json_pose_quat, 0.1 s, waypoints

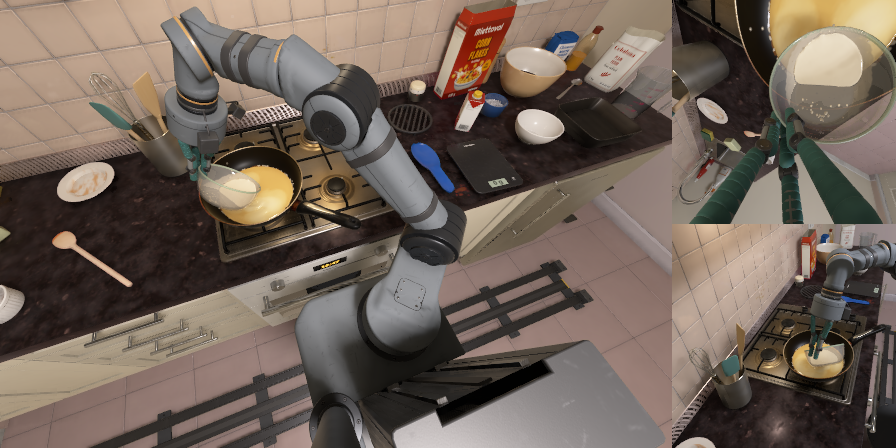R 505 316 191, 12 39 -91, -30 -86 -41, 9. Camera 4 146 653, 48 -17 -86, -33 -94 0
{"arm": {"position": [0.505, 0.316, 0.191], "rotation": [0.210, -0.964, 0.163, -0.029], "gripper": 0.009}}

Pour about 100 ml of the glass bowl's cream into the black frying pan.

{"arm": {"position": [0.498, 0.324, 0.187], "rotation": [0.152, -0.974, 0.149, -0.074], "gripper": 0.000}}
